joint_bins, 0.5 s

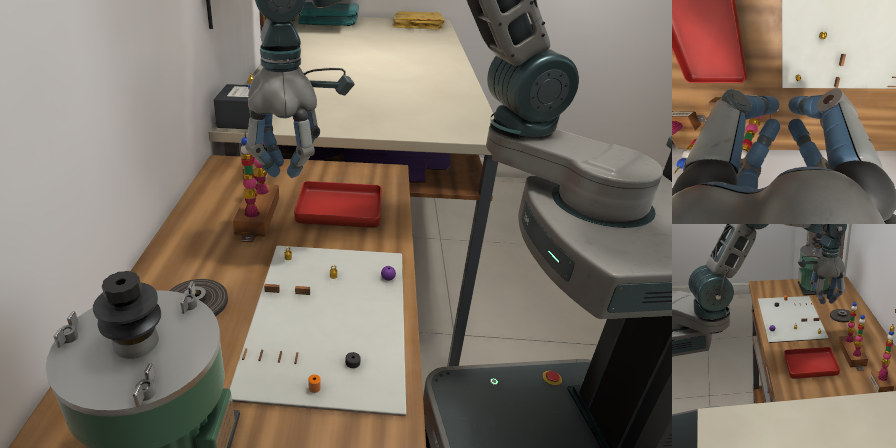R joints 51 -59 25 88 1 67 -29, 581 -79 177, 0 -1 -100, 82 57 -1, 25, tips 0 -22 158, 22 0 157, 0 22 158, -21 0 157. Torso joints 522. Base. Camera 571 719 555, -8 -84 -53, -100 9 1

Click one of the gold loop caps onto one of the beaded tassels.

129 90 126 186 127 72 166 40 128 128 128 128 128 128 128 128 128 128 128 128 128 128 128 128
